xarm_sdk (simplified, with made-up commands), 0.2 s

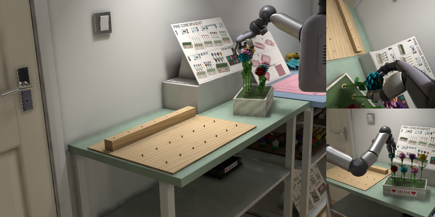R 356 -524 1019, 2 -14 -99, 100 -6 2, 47, tips 13 7 104, 20 66 105, 5 67 105, -8 35 50. Base. Camera 123 1290 1311, 30 -91 -27, -95 -30 -5
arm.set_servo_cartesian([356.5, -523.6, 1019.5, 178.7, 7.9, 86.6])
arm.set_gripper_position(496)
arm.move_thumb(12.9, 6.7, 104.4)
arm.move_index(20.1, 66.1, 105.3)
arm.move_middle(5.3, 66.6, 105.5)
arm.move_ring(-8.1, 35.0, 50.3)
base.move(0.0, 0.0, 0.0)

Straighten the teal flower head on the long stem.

arm.set_servo_cartesian([355.8, -523.4, 1018.8, 178.8, 7.9, 86.6])
arm.set_gripper_position(338)
arm.move_thumb(12.8, 9.7, 104.4)
arm.move_index(19.9, 64.5, 105.2)
arm.move_middle(5.3, 64.2, 105.2)
arm.move_ring(-8.2, 34.4, 51.3)
